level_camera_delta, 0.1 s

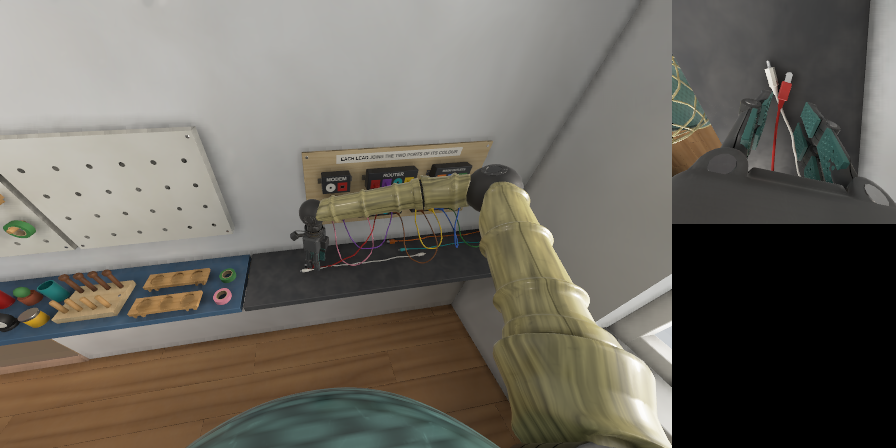R -76 664 564, -1 100 0, 34 0 94, 41. Base. Camera 1434, 0 65 76, 100 0 0

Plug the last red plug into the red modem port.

R500500500 B500500500
